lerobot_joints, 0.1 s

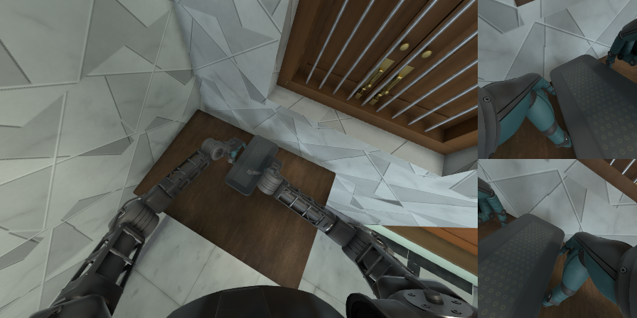R joints 6 29 -45 108 -14 -85 90, 446 -175 841, 8 6 -99, 77 -63 3, 66, tips 13 -10 122, 15 97 126, 7 43 74, -10 40 66. L joints 37 14 -61 69 51 -41 7, 545 -45 828, -16 -22 -96, -79 61 -1, 66, tips 12 10 122, 16 -99 125, 7 -44 74, -10 -41 66. Torso joints 466. Base. Head -6 69. Camera 216 -5 1605, 36 -4 -93, -10 -99 0
{"right_j1.pos": 6.2, "right_j2.pos": 28.7, "right_j3.pos": -45.1, "right_j4.pos": 108.5, "right_j5.pos": -13.9, "right_j6.pos": -85.0, "right_j7.pos": 90.1, "right_grip.pos": 68, "right_thumb_x.pos": 13.5, "right_thumb_y.pos": -10.4, "right_thumb_z.pos": 122.2, "right_index_x.pos": 15.1, "right_index_y.pos": 97.1, "right_index_z.pos": 125.8, "right_middle_x.pos": 6.5, "right_middle_y.pos": 43.3, "right_middle_z.pos": 74.4, "right_ring_x.pos": -9.8, "right_ring_y.pos": 40.1, "right_ring_z.pos": 65.8, "left_j1.pos": 37.2, "left_j2.pos": 14.2, "left_j3.pos": -60.9, "left_j4.pos": 68.7, "left_j5.pos": 50.7, "left_j6.pos": -41.4, "left_j7.pos": 6.8, "left_grip.pos": 69, "left_thumb_x.pos": 12.3, "left_thumb_y.pos": 9.9, "left_thumb_z.pos": 122.3, "left_index_x.pos": 15.8, "left_index_y.pos": -99.3, "left_index_z.pos": 125.0, "left_middle_x.pos": 6.5, "left_middle_y.pos": -43.6, "left_middle_z.pos": 73.8, "left_ring_x.pos": -9.9, "left_ring_y.pos": -40.5, "left_ring_z.pos": 65.9, "t1.pos": 466.2, "forward.pos": 0.0, "left.pos": 0.0, "turn_left.pos": 0.0, "pan.pos": -5.8, "tilt.pos": 68.7}

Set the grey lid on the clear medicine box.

{"right_j1.pos": 4.9, "right_j2.pos": 29.3, "right_j3.pos": -44.7, "right_j4.pos": 108.4, "right_j5.pos": -14.5, "right_j6.pos": -81.5, "right_j7.pos": 92.2, "right_grip.pos": 65, "right_thumb_x.pos": 15.9, "right_thumb_y.pos": -8.4, "right_thumb_z.pos": 122.2, "right_index_x.pos": 19.3, "right_index_y.pos": 94.5, "right_index_z.pos": 126.7, "right_middle_x.pos": 6.5, "right_middle_y.pos": 43.3, "right_middle_z.pos": 74.0, "right_ring_x.pos": -9.8, "right_ring_y.pos": 40.1, "right_ring_z.pos": 65.4, "left_j1.pos": 36.9, "left_j2.pos": 13.9, "left_j3.pos": -61.9, "left_j4.pos": 70.2, "left_j5.pos": 47.2, "left_j6.pos": -41.8, "left_j7.pos": 8.9, "left_grip.pos": 54, "left_thumb_x.pos": 18.9, "left_thumb_y.pos": 8.6, "left_thumb_z.pos": 123.0, "left_index_x.pos": 22.1, "left_index_y.pos": -90.8, "left_index_z.pos": 127.0, "left_middle_x.pos": 6.5, "left_middle_y.pos": -43.6, "left_middle_z.pos": 73.2, "left_ring_x.pos": -9.9, "left_ring_y.pos": -40.6, "left_ring_z.pos": 65.5, "t1.pos": 466.2, "forward.pos": -0.1, "left.pos": 0.0, "turn_left.pos": 0.0, "pan.pos": -5.9, "tilt.pos": 68.6}
